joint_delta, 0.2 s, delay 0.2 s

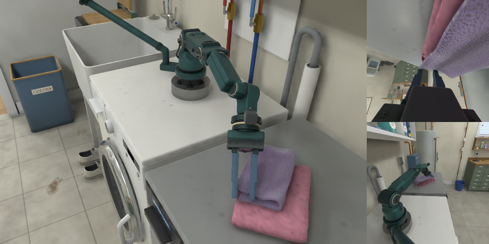R joints -29 73 26 154 -35 39, 519 267 74, 75 13 -64, -12 99 7, 26. Camera 990 275 595, -77 -24 -59, -29 96 0

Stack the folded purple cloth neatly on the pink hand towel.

R498513506486516517500
